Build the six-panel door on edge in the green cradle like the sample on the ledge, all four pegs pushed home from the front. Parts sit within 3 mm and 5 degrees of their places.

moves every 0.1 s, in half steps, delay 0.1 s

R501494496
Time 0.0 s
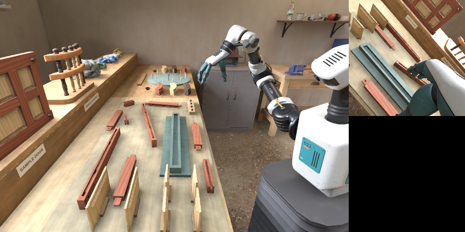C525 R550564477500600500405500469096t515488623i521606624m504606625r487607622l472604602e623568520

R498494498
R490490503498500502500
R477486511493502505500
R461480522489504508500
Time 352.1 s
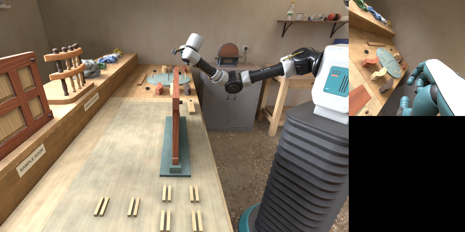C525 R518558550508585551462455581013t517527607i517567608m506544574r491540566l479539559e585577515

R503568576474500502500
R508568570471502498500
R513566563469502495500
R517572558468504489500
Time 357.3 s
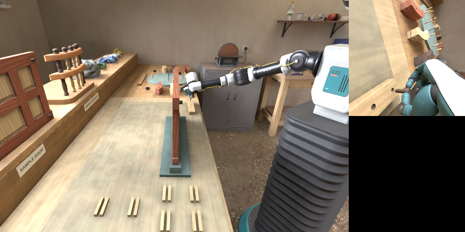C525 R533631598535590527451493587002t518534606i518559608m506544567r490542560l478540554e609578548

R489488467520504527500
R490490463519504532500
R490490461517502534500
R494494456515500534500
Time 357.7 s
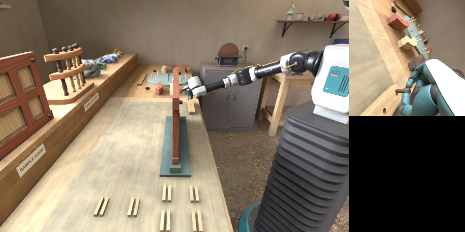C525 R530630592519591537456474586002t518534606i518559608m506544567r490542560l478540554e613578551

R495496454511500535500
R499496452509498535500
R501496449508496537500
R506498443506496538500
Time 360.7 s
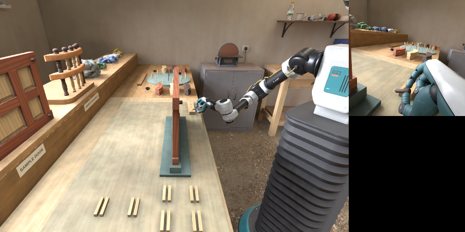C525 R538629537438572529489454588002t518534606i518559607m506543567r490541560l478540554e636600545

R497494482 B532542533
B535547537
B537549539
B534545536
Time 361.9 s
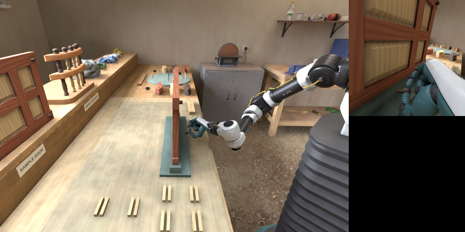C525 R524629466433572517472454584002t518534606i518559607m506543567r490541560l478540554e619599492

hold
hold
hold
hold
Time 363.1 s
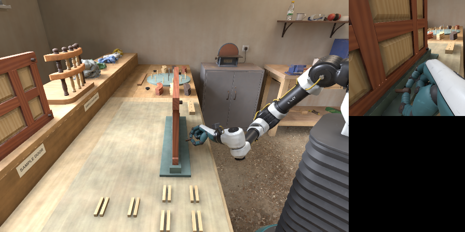C525 R524631446422563503485476596002t518534606i518559607m506543567r490541560l478540554e625615472

R500508421468510519500
R498508417468510519500
R498508417468512517500
R494508420470512515500
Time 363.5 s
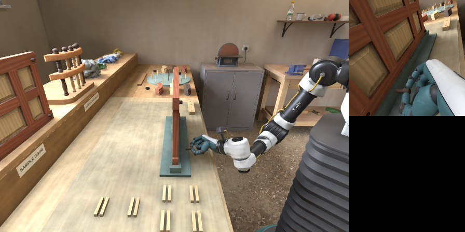C525 R523633430415552497494497600002t518534606i518559607m506543567r490541560l478540554e627622453

R487508427474510514500
R475506453483506509500
R468500478
R477498497498500500500
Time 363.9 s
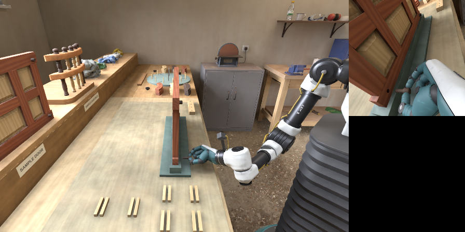C525 R518634419411546495499510599002t518534606i518559607m506543567r490541560l478540554e624622440

hold
R502496500
hold
hold
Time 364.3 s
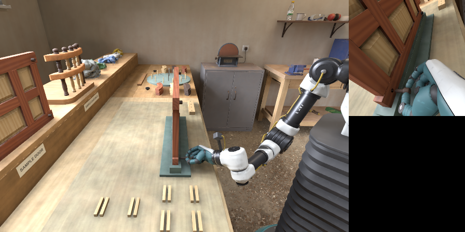C525 R517634419411546495499510599002t518534606i518559607m506543567r490541560l478540554e623622440

hold
R502496500
R502494500500502498500
R502490498
R497492496500502498500
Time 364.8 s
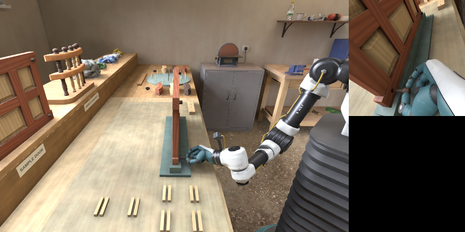C525 R517634419412547495500510599002t518534606i518559607m506543567r490541560l478540554e623622440

R492494499
R490496499
R490496499
R490498499
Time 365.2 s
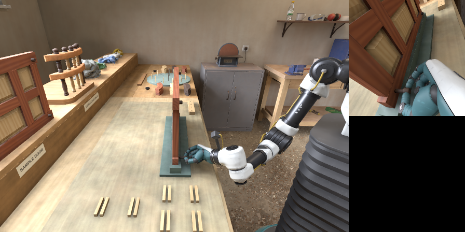C525 R515633419412548496501511599002t518534606i518559607m506543567r490541560l478540554e621621439

R490496499
R490496499
R490498499
R490498499
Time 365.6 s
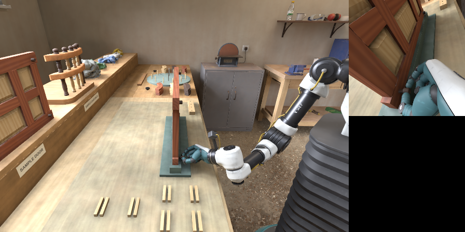C525 R512633419412548496501510599002t518534606i518559607m506543567r490541560l478540554e619620438

R490496499
R490496499
R492496499
R494496499
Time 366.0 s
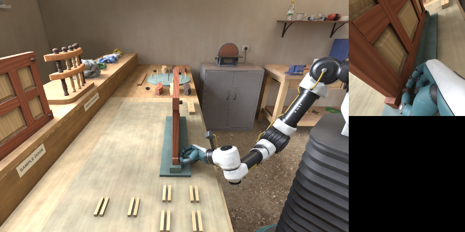C525 R510633419412547496501510599002t518534606i518559607m506543567r490541560l478540554e618619438

hold
hold
Rt501501500m500500501
Ri500499500
Rt500499500i500501500m500500499
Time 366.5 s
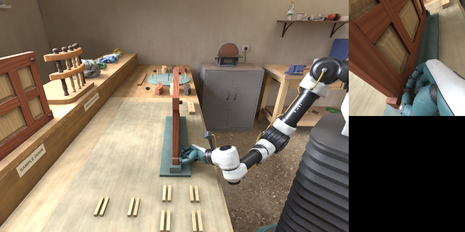C525 R510633419412547496501511599002t517534606i518559607m506543568r490541560l478540554e617619438

Rt500497500i500503500m500500499
Rt500495500i500505500
Ri499504500
hold
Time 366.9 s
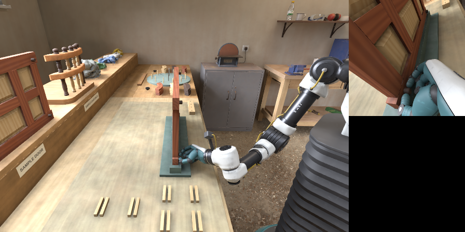C525 R509633419412547496501511599008t517530605i518562606m506543567r490541560l478540554e617619438

Ri499502501
R504496499t500494501i499507501m500500502r500500501l500500501
R524496498t499485501i498517500m500500505r500500502l500499502
R548494499t498487501i498517500m500500506l501498503
R569486500t499493500i499508500m500500505r500500502l501499503
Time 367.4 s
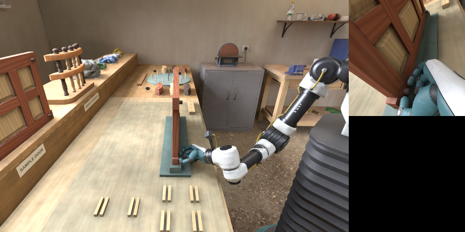C525 R512633419412548496501510599023t517521607i516574607m506543570r490541561l478540556e620620439

R577476501r500500502
R579472500i500497501m500500502r500500502l500500502
R577472499i500498500r500500502
R569474500500500500500
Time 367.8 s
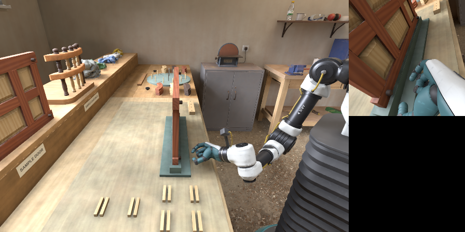C525 R526630419412548495501511599029t516517607i516578607m506543574r490541563l479539558e629623441

R559478499r500499501
R536486499r500499501
hold
Rr500500501
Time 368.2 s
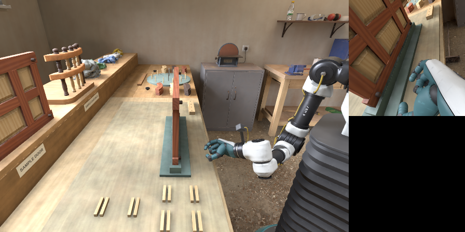C525 R537626419412548495501511599028t516517607i516577607m506543574r490541565l478539559e638625441

Rr500500501
hold
hold
hold
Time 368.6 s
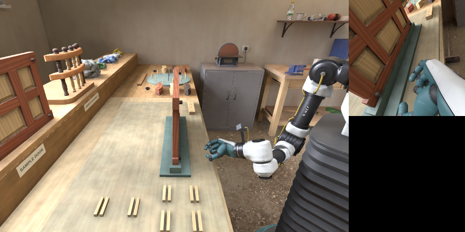C525 R537626419412548495501511599028t516517607i516577607m506543574r490540566l478539559e638625441

hold
hold
hold
hold
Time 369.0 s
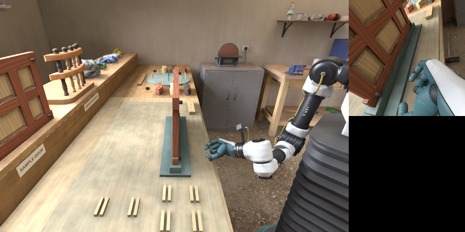C525 R537626419412548495501511599028t516517607i516577607m506543574r490540566l478539559e638625441

hold
hold
hold
hold
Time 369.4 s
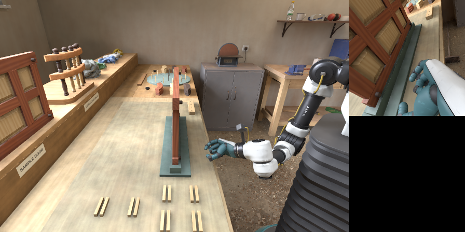C525 R537626419412548495501511599028t516517607i516577607m506543574r490540566l478539559e638625441

done
